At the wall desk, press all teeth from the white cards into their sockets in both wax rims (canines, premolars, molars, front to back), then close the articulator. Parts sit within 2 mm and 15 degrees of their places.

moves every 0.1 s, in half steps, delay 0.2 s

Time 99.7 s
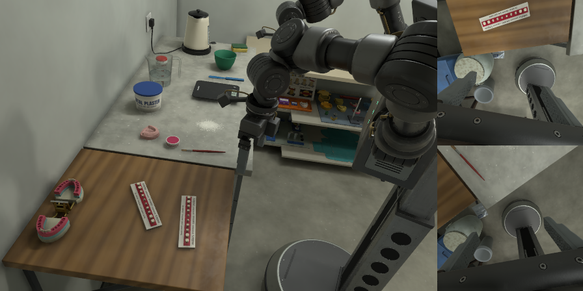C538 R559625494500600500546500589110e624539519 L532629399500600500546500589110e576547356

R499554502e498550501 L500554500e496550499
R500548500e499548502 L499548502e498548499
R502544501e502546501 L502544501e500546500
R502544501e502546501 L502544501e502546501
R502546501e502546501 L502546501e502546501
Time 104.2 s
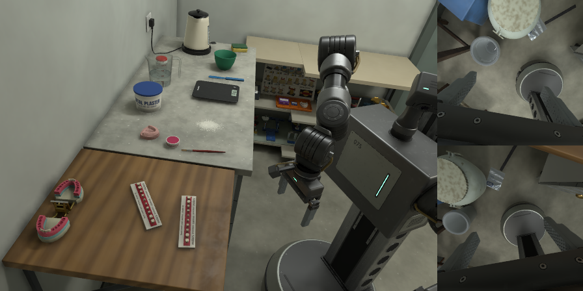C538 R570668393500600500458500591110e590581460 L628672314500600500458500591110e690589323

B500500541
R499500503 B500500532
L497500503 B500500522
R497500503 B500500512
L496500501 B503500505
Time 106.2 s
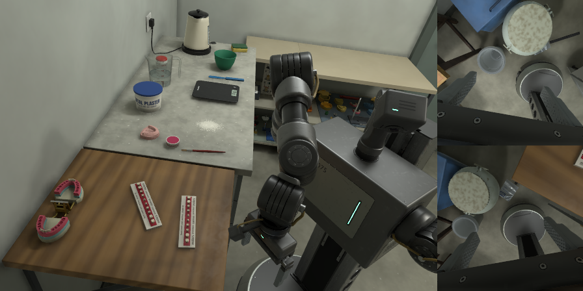C538 R541668357500600500447500585110e551581424 L608672285500600500447500585110e668589302

R494502500 L494500500 B501500466
L496498501 B501500460
L499498503 B500500455
B499500449
R499500503 L498500501 B500500443
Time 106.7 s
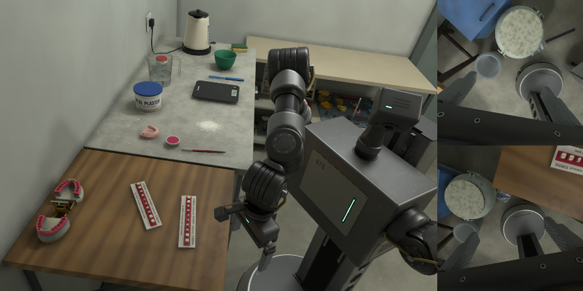C538 R532668368500600500457500590110e551581434 L590672289500600500457500590110e652589298

B500500436
B500500431
B500500427
B500500423
B500500421
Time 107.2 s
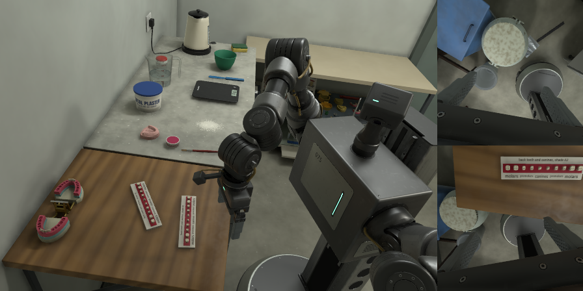C538 R520668392500600500479500598110e554581452 L558672301500600500479500598110e621589296

L500500503 B500500418
B500500414
B500500412
R500500503 B500500411
B500500411
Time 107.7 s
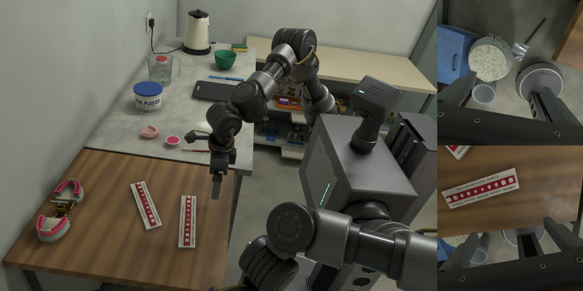C538 R514668425500600500509500600110e564581473 L524672328500600500509500600110e582589304

B500500410
B500500412
B500500413
B500500414
B500500418
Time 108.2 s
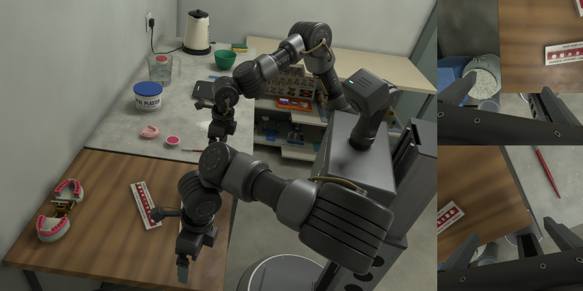C538 R518668461500600500540500592110e581581491 L497672366500600500540500592110e545589325

B500500422
B500500424
B500500428
B500500433
B500500438
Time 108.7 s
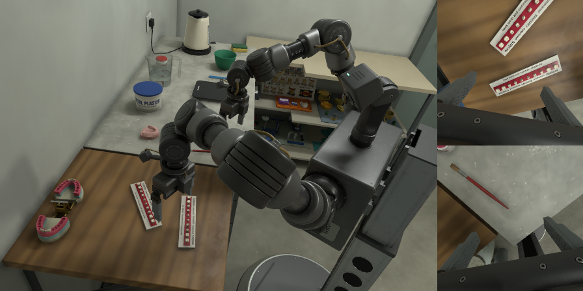C538 R531668491500600500564500577110e600581501 L484672404500600500564500577110e519589352

L500500498 B500500443
R500498498 B500500450
L500498498 B500500457
B500500463
R500500498 B500500469
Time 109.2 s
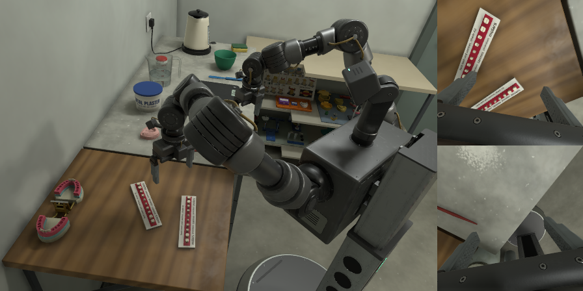C538 R546668509500600500578500562110e614581505 L482672435500600500578500562110e506589375

L500500498 B500500477
B500500484
R498500498 L499500496 B500500492
hold
R500500498
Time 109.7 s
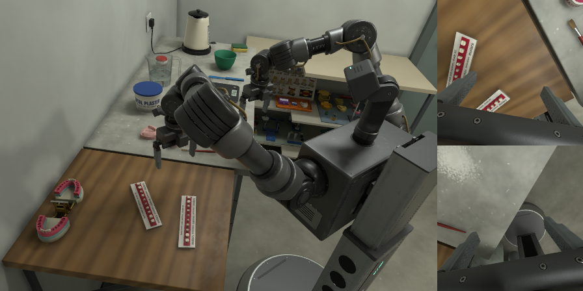C538 R551668514500600500582500557110e620581506 L483672444500600500582500557110e502589384

hold
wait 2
L500500500
L494500499500502498500
L483502496499506494500
L468502493498508490500e497498513
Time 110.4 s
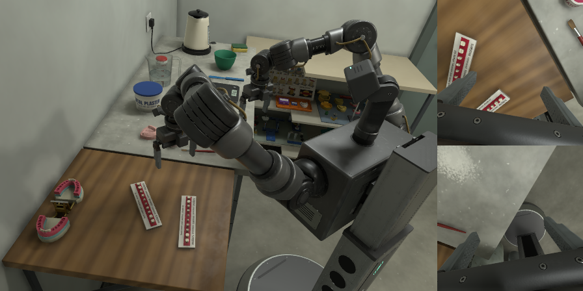C538 R551668514500600500582500557110e620581506 L482672443500600500582500557110e502589384

L452504488499512488500e496496519
L439502482501516487500e497496525
L425502475503520487500e494500528
L412498464504524489500e493500532
L402494452505526493500e491500535
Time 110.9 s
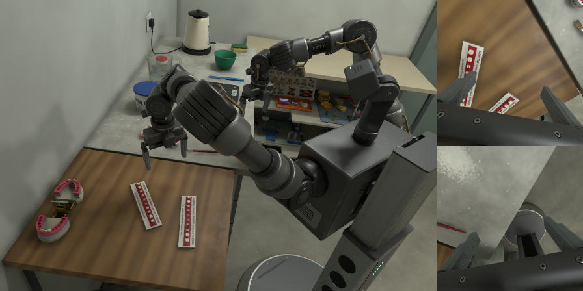C538 R551668514500600500582500557110e620581506 L472673441509600499587492549110e501589389

L393486441508528498500
L392478433507530503500
L396468426506532509500
L402460425504532511500
L415452426503532514500
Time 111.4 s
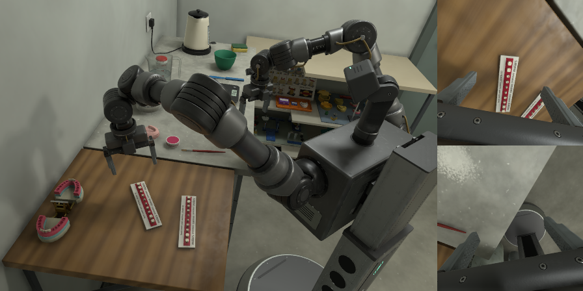C538 R551668514500600500582500557110e620581506 L446669426512599502596487525110e499589397

L428452434499530515500
L441454443497528515500e496504519
L456460456497522513500e493506514
L471472471498516509500
L486484485499508504500
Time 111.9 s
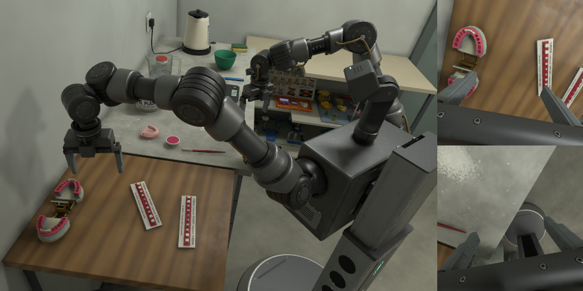C538 R551668514500600500582500557110e620581506 L429658411502600501600498501110e497590403

hold
hold
hold
hold
hold
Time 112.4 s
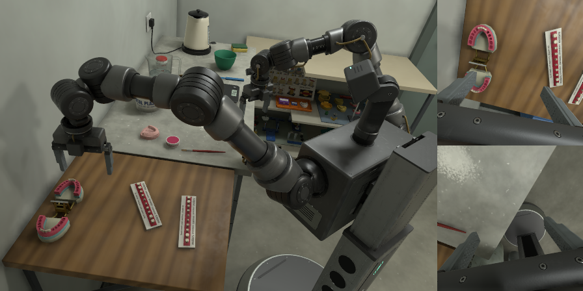C538 R551668514500600500582500557110e620581506 L427656409500600500600500498110e497590403

hold
hold
L500500502
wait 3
L491506498500500502460
L478512494500500502460
L459526490498500502460
L445538489499500504460
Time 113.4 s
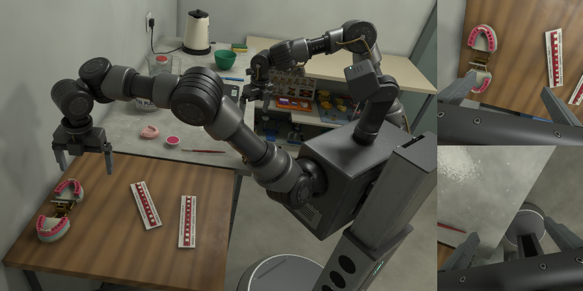C538 R551668514500600500582500557110e620581506 L426657409499600500600501498108e496591404

L432552486501500506473
L427556485501500506500
L435558485501500506500
L446554489
L466544495501500506500
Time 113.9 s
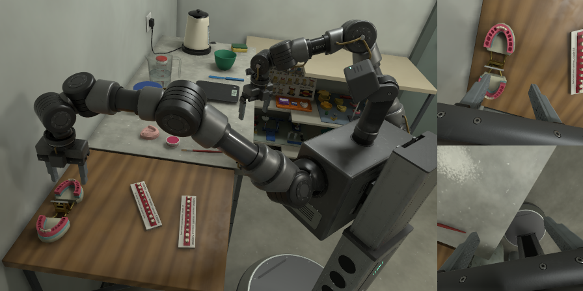C538 R551668514500600500582500557110e620581506 L411668405496600500600504498066e485605407

L483532497
L494516501501500504500
hold
hold
hold
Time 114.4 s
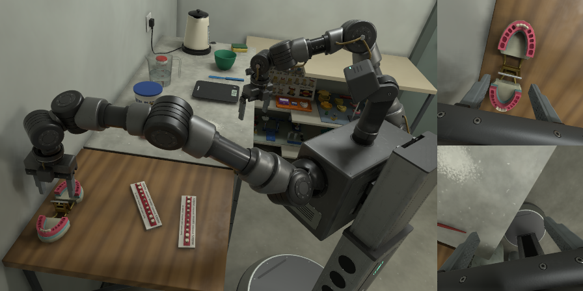C538 R551668514500600500582500557110e620581506 L406676405493600501600507498066e482610406

hold
L500524498
L498546500
L498556498
L496544501
L498530500
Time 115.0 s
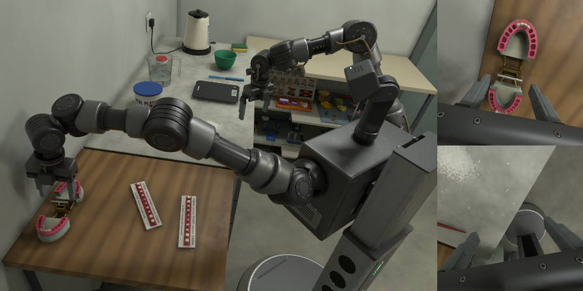C538 R551668514500600500582500557110e620581506 L405682405494600501600506498066e481612404

L500516502
hold
L500502500
hold
L500500500500500500496
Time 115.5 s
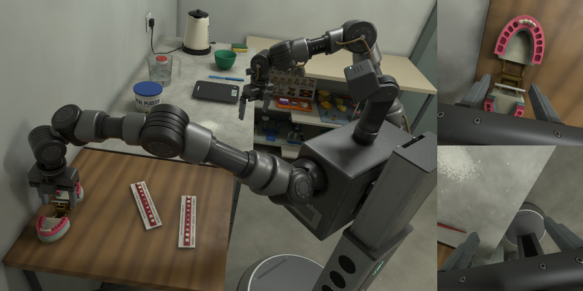C538 R551668514500600500582500557110e620581506 L405687405493600501600507498066e480614403

hold
hold
L502500500500500500496
L502500500500500500496
L500500500500500500496
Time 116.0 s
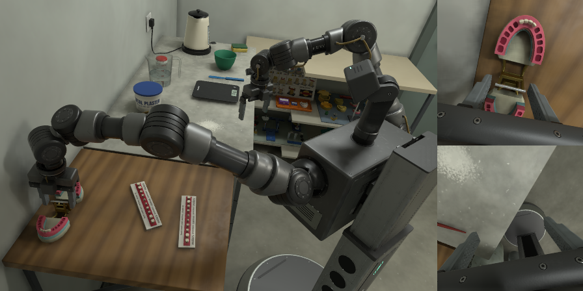C538 R551668514500600500582500557110e620581506 L405687405493600501600507498060e480614403

L500498500500500500496
L500498500500500500496
L502498500500500500496
L502500500500500502496
L500500500500500502496
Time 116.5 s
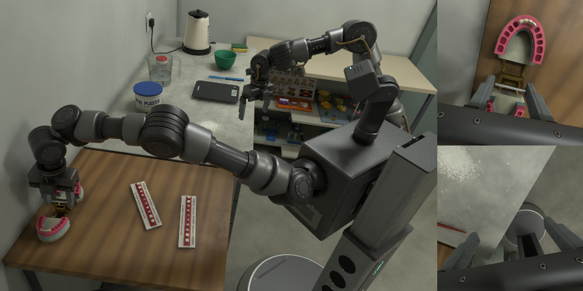C538 R551668514500600500582500557110e620581506 L405687405494600501600507498050e480614403

L500500500500500500496
hold
hold
hold
hold
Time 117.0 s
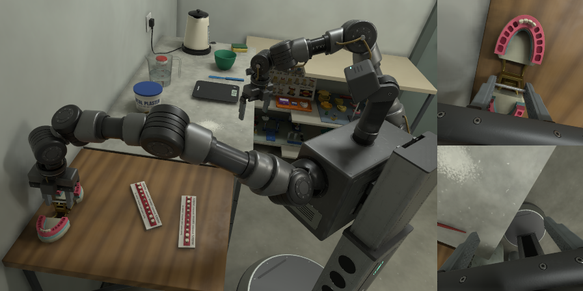C538 R551668514500600500582500557110e620581506 L405687405493600501600507498047e480614402

L506500499
L512500499
L522500497
L528500498
L532498497
L532498497
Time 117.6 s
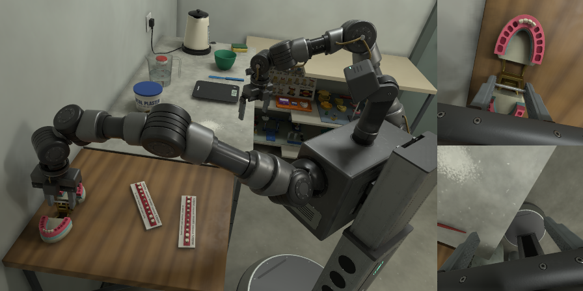C538 R551668514500600500582500557110e620581506 L408687404493600501600507498048e482611399

L530496498
L530496498
L524496497
L518496498
L510496500
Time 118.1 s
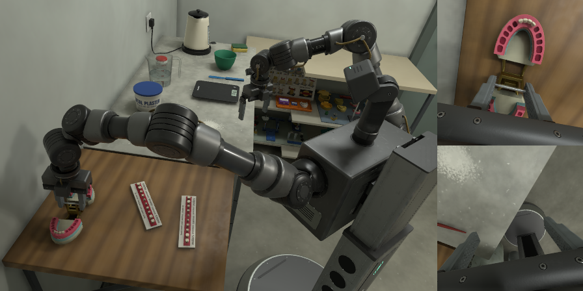C538 R551668514500600500582500557110e620581506 L415687404493600501600507498047e485606392

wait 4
L502496500
L502494500
hold
hold
hold
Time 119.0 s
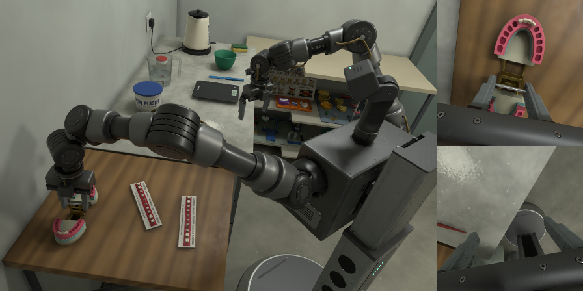C538 R551668514500600500582500557110e620581506 L416687403493600501600507498047e486606391

L502494500500500500515
hold
hold
hold
L500500500
L502488502
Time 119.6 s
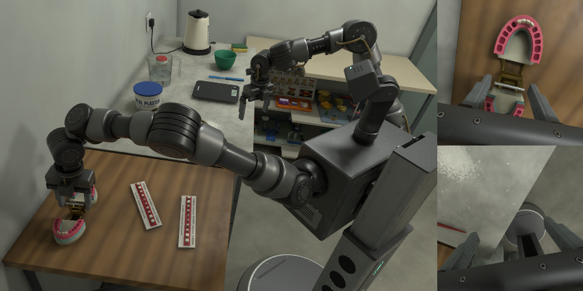C538 R551668514500600500582500557110e620581506 L416686403493600501600507498062e486605391

L508470500
L525450501502500500500
L547438500506498499496
L574438501
L598444497505498497496
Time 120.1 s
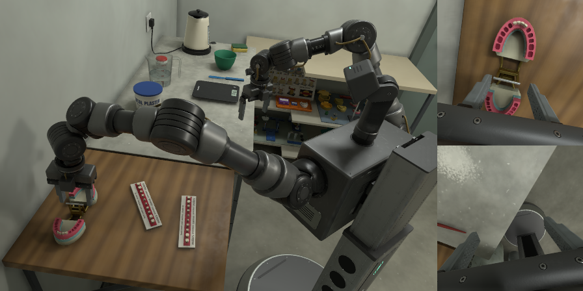C538 R551668514500600500582500557110e620581506 L420678404494600502600506498061e490600389

L612456496505498497496
L618466497505498497500
L622478498505498497496
L624488498505498495500
L624496498505498495496
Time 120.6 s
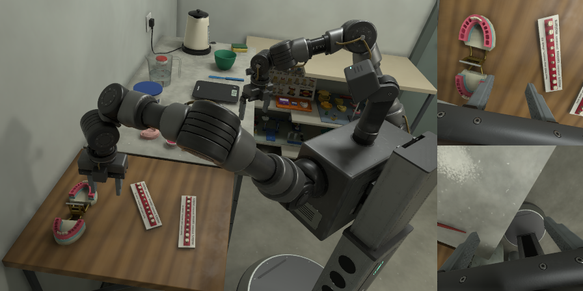C538 R551668514500600500582500557110e620581506 L446668403495600507600505500050e507591369

L622502496505498495500e567506422
L622508498505498497496e566512425
L622514498505498497500e552532419
L622526498505498497496e537554416
L614536498507498494500
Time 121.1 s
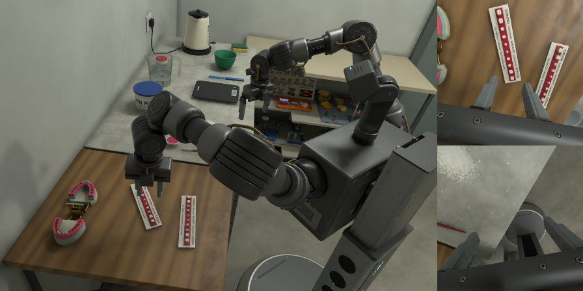C538 R551668514500600500582500557110e620581506 L475669403496599511600504502042e523594349

L596546500507498494496
L574548501505498495500
L546544502505498497496
L523536501
L509522502503500497496
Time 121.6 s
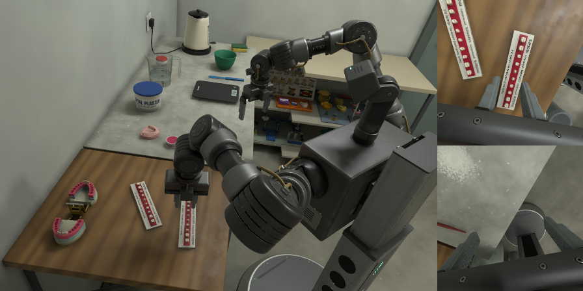C538 R551668514500600500582500557110e620581506 L496680402498599517600501504030e528606336

hold
L500500502500500498496
hold
L502498500500500500496
hold
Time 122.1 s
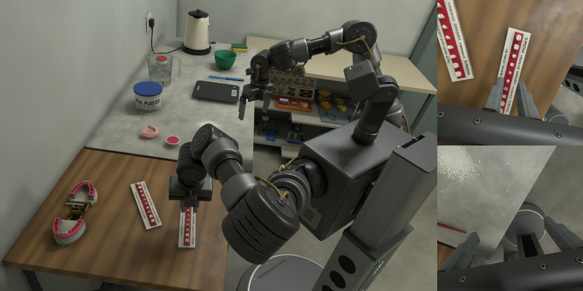C538 R551668514500600500582500557110e620581506 L496682403500599517600500505022e527608335

L500500500500500500496
L500500500
hold
hold
hold
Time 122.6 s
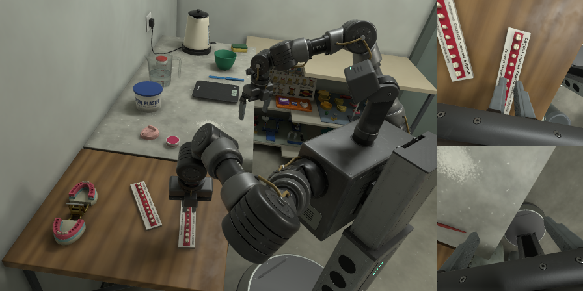C538 R551668514500600500582500557110e620581506 L496682403500599517600500504014e527608335

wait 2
L500502500
hold
L500502500
hold
L500500500
hold
L500504500
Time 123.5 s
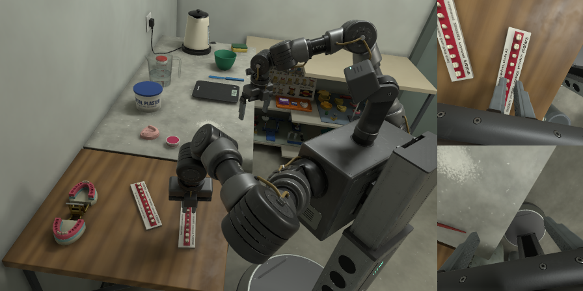C538 R551668514500600500582500557110e620581506 L496682402500599517600500504014e527608335

L498520500500502502500
L498538500
L498542500
L500534500500502500500
L500522500e494502501
L500512500500500500500e503488505
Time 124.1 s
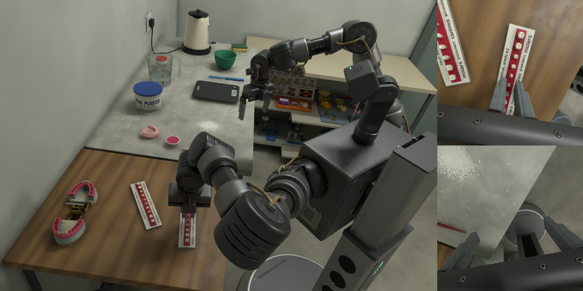C538 R551668514500600500582500557110e620581506 L496690402499598517600500503014e523612334

L500506498e505486505
hold
hold
L500500500500500500495
hold
L502498502500500500495
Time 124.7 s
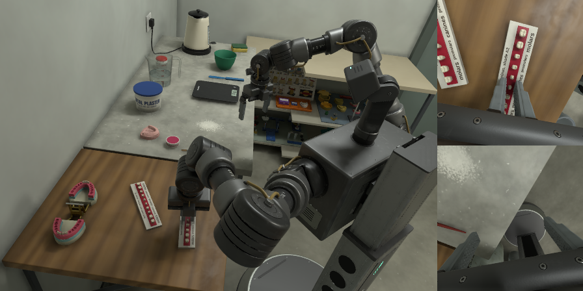C538 R551668514500600500582500557110e620581506 L496691402499598517600500503014e523611335

L500498500500500500497
hold
L500500500500500500497
hold
hold
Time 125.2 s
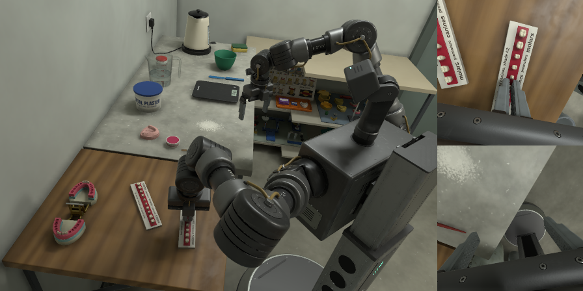C538 R551668514500600500582500557110e620581506 L496691402499598517600500503005e523611335

L500500500500500500504
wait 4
L498484500500504500500
L491468498500508500500
L474450493500516500500
L454444487500524500500
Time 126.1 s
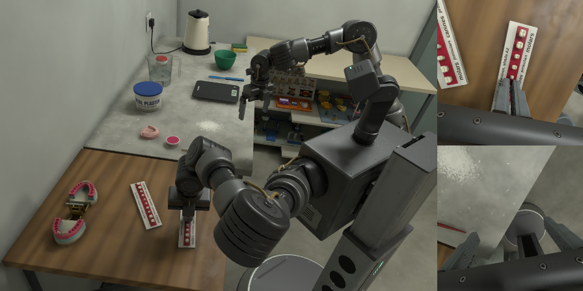C538 R551668514500600500582500557110e620581506 L496690402500598518600500502005e525609335

L424446480500528500500
L400456474498530500500
L383470472498530502500
L379480471498530502500
L378488467500528502500
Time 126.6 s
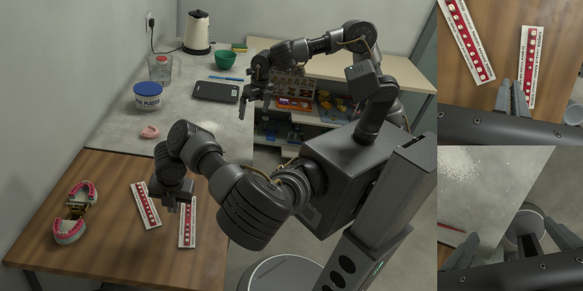C538 R551668514500600500582500557110e620581506 L480678398504598517598500481005e521603342

L376494467500528500500
L376498467498530502500
L374502468498530502500
L377504469498530502500
L381506468500528502500
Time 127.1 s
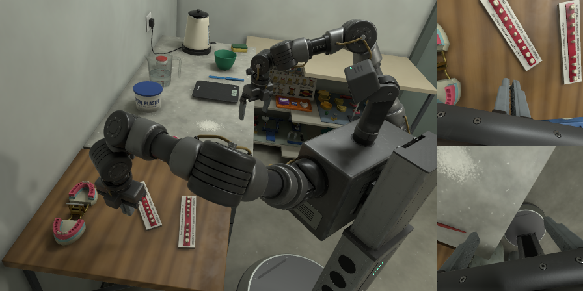C538 R551668514500600500582500557110e620581506 L451675390508598516591500458005e505598362

L393506470498530502500
L409506475498528502500
L435504481498526500500
L456502487500522500500
L478500492500514500500
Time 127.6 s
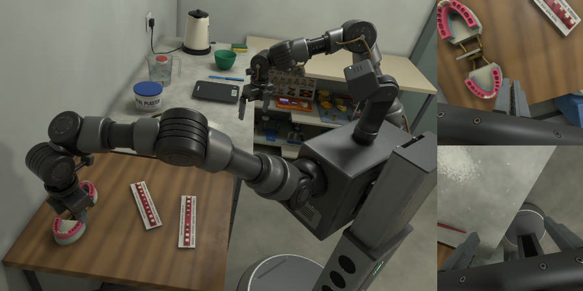C538 R551668514500600500582500557110e620581506 L425676384511599513578500438005e487606388

hold
hold
hold
hold
L500520500
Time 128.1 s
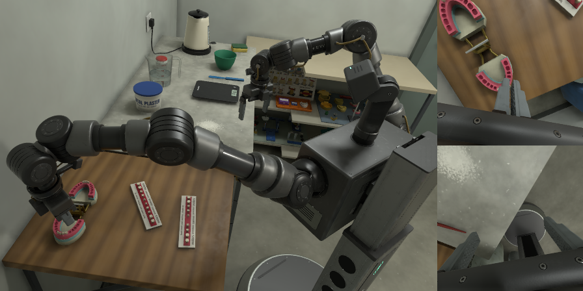C538 R551668514500600500582500557110e620581506 L421676382512599512573500431005e484609390

L500538502500498500500
L500542502
L500532500
L500520500
L502514500
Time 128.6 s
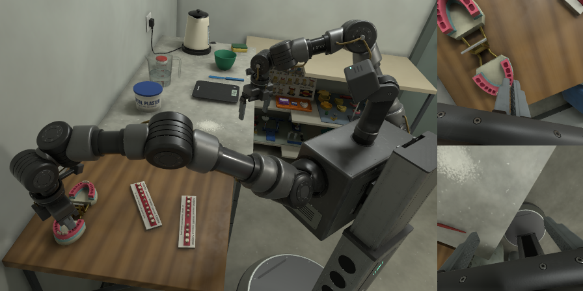C538 R551668514500600500582500557110e620581506 L421682383512598513573500432005e483611388

L500512500
L500512500
hold
hold
hold
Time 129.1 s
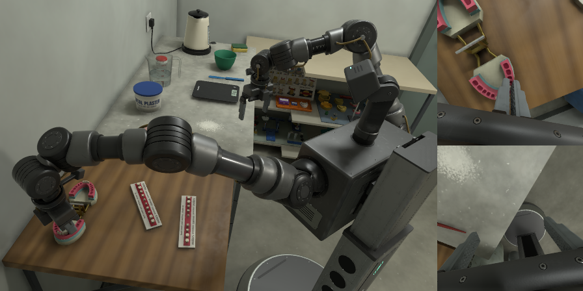C538 R551668514500600500582500557110e620581506 L421685383511599512573500432005e483612387

L500508500502500500510
L500508500502500500509
hold
hold
L500498500
L502490502500496500500
